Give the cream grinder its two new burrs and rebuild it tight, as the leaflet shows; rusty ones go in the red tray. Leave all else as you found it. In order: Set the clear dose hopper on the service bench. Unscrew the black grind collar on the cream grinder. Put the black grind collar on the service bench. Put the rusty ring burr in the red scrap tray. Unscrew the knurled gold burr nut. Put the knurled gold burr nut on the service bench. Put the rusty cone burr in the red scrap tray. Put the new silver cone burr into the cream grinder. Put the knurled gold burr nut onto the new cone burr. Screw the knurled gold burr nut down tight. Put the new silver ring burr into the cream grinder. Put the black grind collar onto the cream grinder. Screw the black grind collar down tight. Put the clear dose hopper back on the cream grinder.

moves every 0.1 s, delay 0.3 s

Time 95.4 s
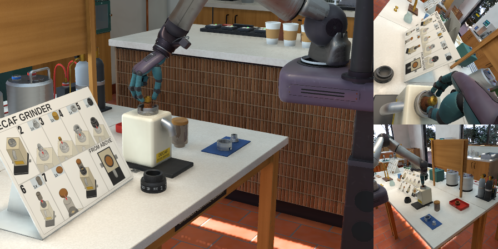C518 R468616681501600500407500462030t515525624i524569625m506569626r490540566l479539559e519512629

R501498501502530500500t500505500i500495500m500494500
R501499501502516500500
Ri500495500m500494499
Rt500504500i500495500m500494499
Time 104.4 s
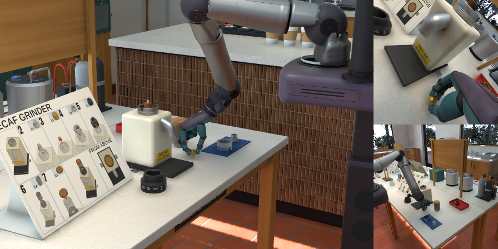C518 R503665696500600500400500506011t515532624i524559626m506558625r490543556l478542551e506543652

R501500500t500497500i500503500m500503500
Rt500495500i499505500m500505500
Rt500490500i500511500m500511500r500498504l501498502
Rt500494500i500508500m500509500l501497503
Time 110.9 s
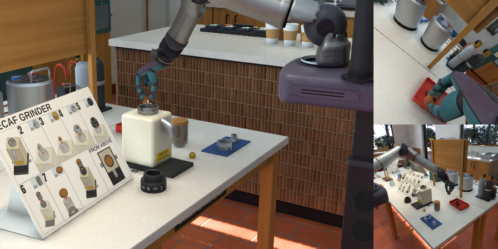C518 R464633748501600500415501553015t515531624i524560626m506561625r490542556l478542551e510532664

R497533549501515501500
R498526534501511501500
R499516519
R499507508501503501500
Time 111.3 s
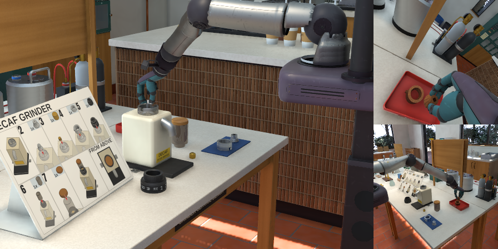C518 R462647770501600499430501571015t515531624i524560626m506561625r490542556l478542551e511551678

R500502502
hold
hold
hold
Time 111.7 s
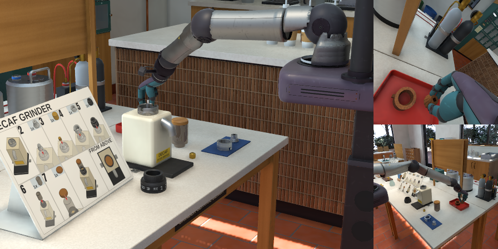C518 R462652777500600500435500576015t515531624i524560626m506561625r490542556l478542551e514562685

hold
hold
Rt503513497m500496499r500501500
hold
R501498499
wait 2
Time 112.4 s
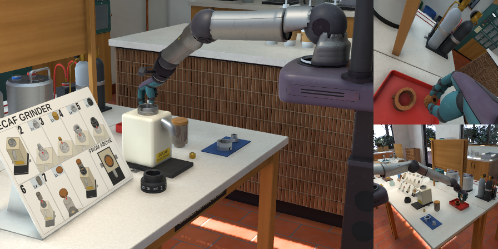C518 R462653777500600500435500576015t515531624i524560626m506562625r490542556l478542551e514562685

R501499499
hold
R501501499
R501505499
R501512499
R502519500
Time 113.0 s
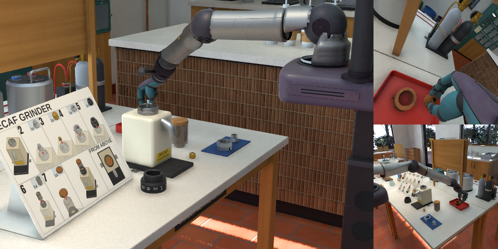C518 R462653777500600500435500576015t516532625i524561626m506562625r490543556l478542551e514562685

R502522500t501512496i499491497
R501520500
R501516499
R501510499
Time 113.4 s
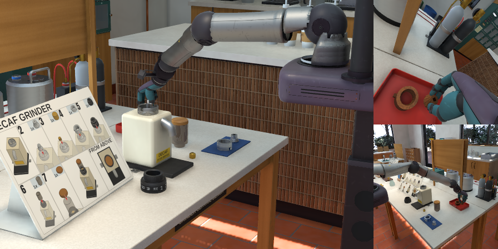C518 R462656777500600500435500576015t516532625i524561626m506562625r490543556l478542551e514565686

R501506499500500500500t501506498i499496499m500498499
R501502500500499500500t501500500i500501500m500499500
R501500500t500498500i500502500m500502500
Rt500496500i500504500m500505500
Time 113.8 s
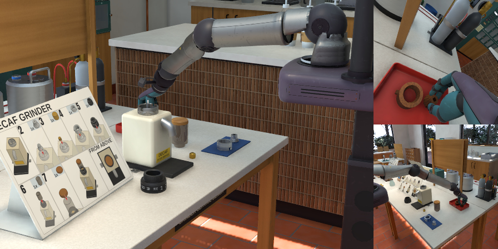C518 R462663777500600500435500576015t515531624i525560626m506562625r490543556l478542551e516570687

Rt500493500i500510500m500509500r500499502l500499501
Rt500494500i499508500m500506500r500500504l501497503
Rt500497500i499504499r500499504l500498505
Rr500497504
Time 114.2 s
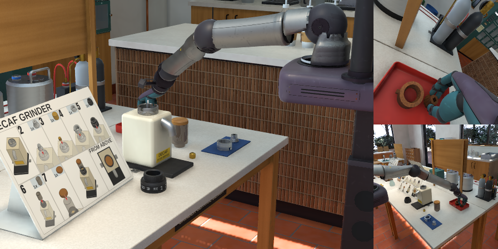C518 R462663777500600500434500575020t515529624i525563626m506564625r490543556l478542551e516570688

R501498499t500501500r500497504l500500502
R501493499r500499505l501500502
R503486499t500499500i500502500m500502500
R510477495500499500500l500500502
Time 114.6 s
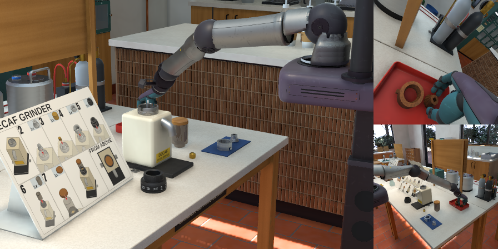C518 R462663777500600500434500575031t515523624i524570625m506570625r490541561l478539555e516570688

R520473490500498500500l500500502
R537477479500496500500
R554485470500495500500e491451482
R566493462499494499500l500500501e492460479
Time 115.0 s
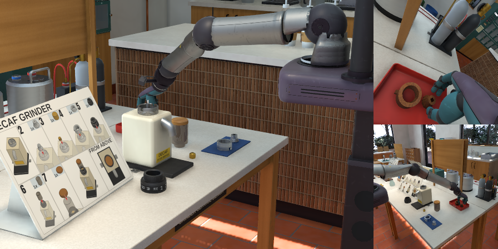C518 R463660777500600500434500575033t515523624i524571625m506571625r490540566l479539558e515567686

R573498459499493499500e493472477
R575499458500493499500e494482479
R575499459500492500500e494491480
R575499459500492500500e496498487
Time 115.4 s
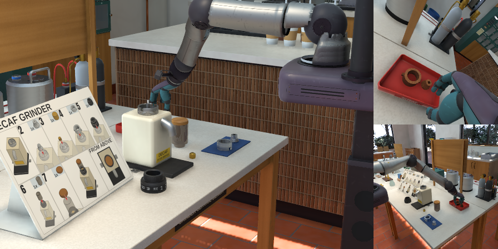C518 R478654768500600500431499572034t515523624i524571625m506572625r490540566l479539559e512550680

R575499460499492500500e497502492
R576500460499493500500e499504499
R575499460499493500500e500510503
R571501462499493499500
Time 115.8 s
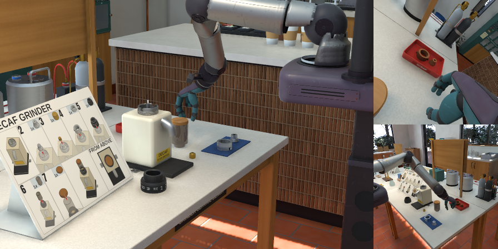C518 R503653754500600501425499566034t515523624i524571625m506572625r490540566l478539560e510546673

R563503466499494499500
R547506475499495500500
R531508484e503515512
Re501512505
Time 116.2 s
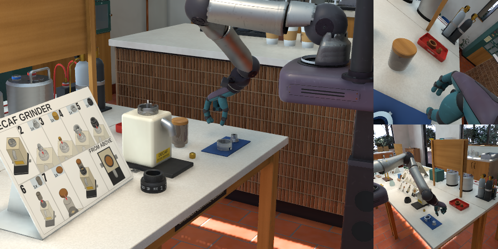C518 R528653740500600501419499559034t515523624i524571625m506572625r490540566l478539560e509548673

R507503497
hold
hold
hold
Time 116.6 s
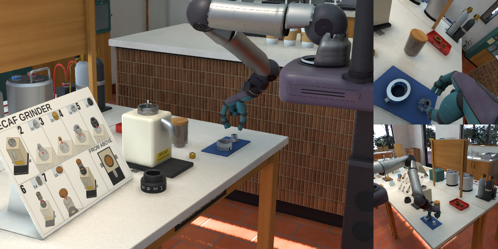C518 R540655734500600500417500556034t515523624i524571625m506572625r490540566l478539560e510553677

hold
hold
hold
R500500500
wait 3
R501504500t500501500i500501500
R501508500t500505499i500498500m500498499l501500499
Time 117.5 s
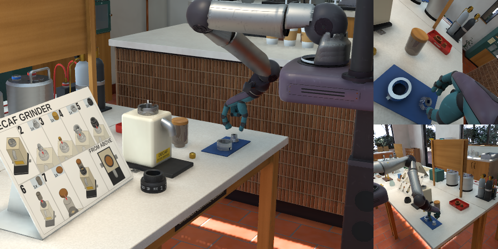C518 R540656733500600500417500556034t515523624i524571625m506572625r490540566l478539560e510553677

R501514500t500502500m500498500l501500500
R501517500t500504500i500499500m500498500
R501516500t500498500m500501500
R501512500t500504500i500498500m500498500r500500499
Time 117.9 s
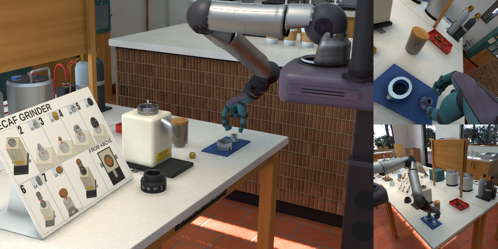C518 R540657733500600500417500556031t515525624i524571625m506571625r490540566l479539559e510554677

R501507500500499500500i500496500m500496500r500500501
Ri500496500r500500501
Rt500504500i500496500m500495500
Ri500496500m500495500
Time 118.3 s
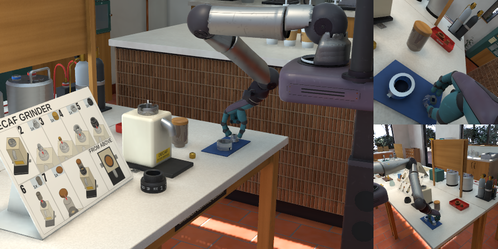C518 R540663734500600500417500556027t515527624i524569625m506569625r490540566l479539559e511558678

Rt500499500i500496500m500495500
Ri500496500m500495500
Rt500502500i499500500m500499500r500500499
Rt500509498i500499499m500499499r500500498l500500499
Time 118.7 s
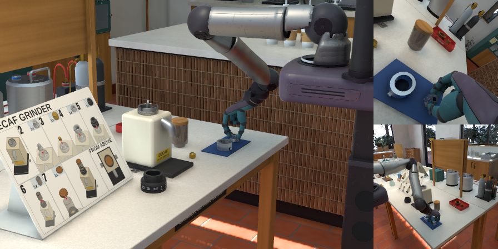C518 R541663734500600500416500555018t515531624i524564625m506563625r490540567l479539560e511559679

Rt501511497i500499499r500500497l500500497
Ri500497499m500497498r500500497
R500497500t500508498i499496499m500495498r500500497l501500497
R500492500t500506498i499495499r500500497
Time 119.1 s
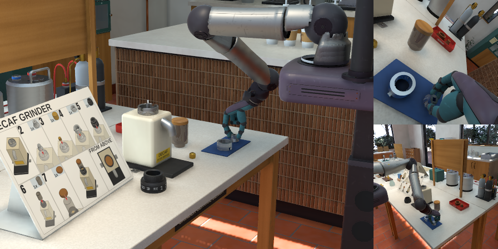C518 R540663734500600500416500555017t515531624i524563625m506562625r490540565l479539559e511559679

R497482497500498500500t500506499r500500497l500500498
R491471492500495500500m500496499r500500497l500500498e495479485
R478463483500489500500e492473472
R464458473500482500500t501509497r500501497l500501498e491467460
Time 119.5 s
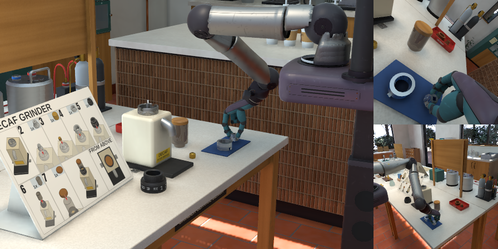C518 R540662734500600500416500555016t515532624i524563625m506562625r490540561l479539555e511558679

R453456465500476500500t501511497m500496498e491461450
R447455460500472500500t501511497i499495499m500495498l500501498e494460444
R444455458500471500500r499501499e499461443
R443456457500471500500l500501499e504463445
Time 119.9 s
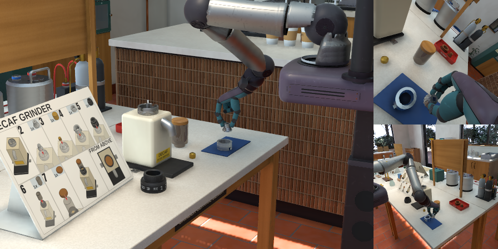C518 R532650727500600500409500542016t515532624i524563625m506562625r491540558l479540553e509549671

R443456457499471500500r499501499e508463448
R443455457499471500500e511466452
R443455458499471500500e513469456
R443456458500471501500r500502499e514474460
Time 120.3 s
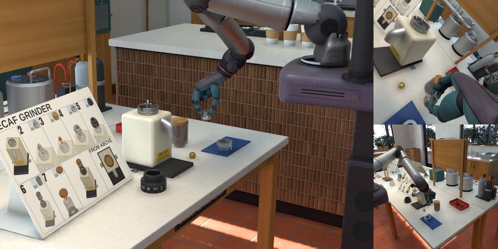C518 R512634713500600501400500509015t515532624i524563626m506562625r490541557l478541551e507536651

R443457457500471501500
R443458457500471501500
R445465459499472500500
R450477463499473500500e504498488
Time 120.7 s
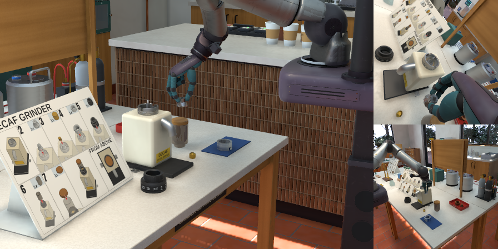C518 R492619698500600501403500475015t515532624i524563626m506562625r490543556l478541551e512525635

R462490471499478500500
R476500482500484500500
R489504491
R496504497500496501500
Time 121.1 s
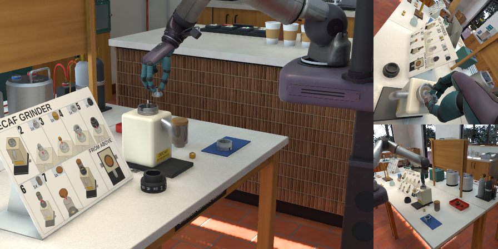C518 R473609684500600500417501444015t515532624i524563626m506562625r490543556l478541551e516519627

hold
R501500500
hold
hold
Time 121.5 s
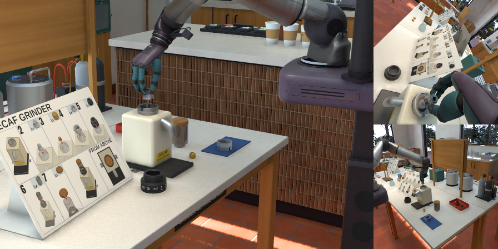C518 R469610681500600501423501436015t515532624i524563626m506562625r490543556l478541551e515522626

hold
hold
R502498501
hold
hold
R502499501
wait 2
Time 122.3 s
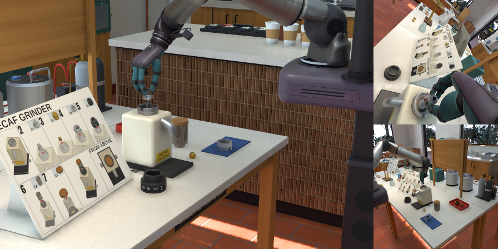C518 R469610681500600500424500436015t515532624i524563626m506562625r490543556l478541551e515522626

hold
R502500501
R502501501
R502504501
R501506501
R501509501
R501510501
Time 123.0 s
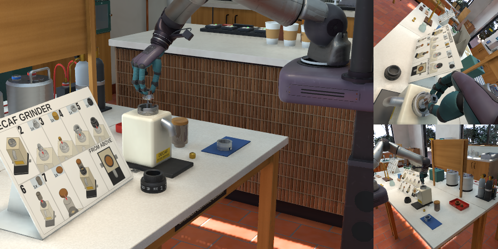C518 R469610681500600500424500436015t515532624i524563626m506562625r490543556l478541551e515522627

R502511501
R502511500
R502511500
R502512501
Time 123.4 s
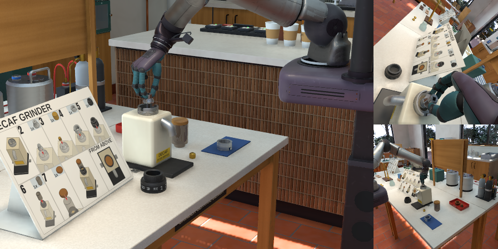C518 R469614681500600500424500436015t515532624i524563626m506562625r490543556l478541551e514523627

R502511501
R502509501
R502507501
hold
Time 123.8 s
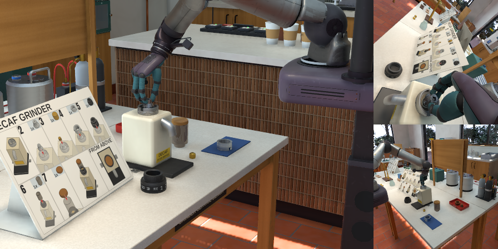C518 R469618681500600500424500436015t515532624i524563626m506562625r490543556l478541551e513525628

hold
hold
R502500501500501500500t501507498i499495498m500495498
Rt500502499i500498499m500498499
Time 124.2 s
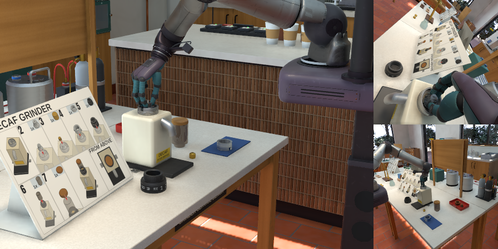C518 R469620681500600500424500436015t515533624i524563626m506562625r490543556l478541551e512527629

Rt500499500i500501500m500501500
Rt500497500i500503500m500503500
Rt500495500i500505500m500505500
Rt500494500i500506500m500507500r500498504l500500503
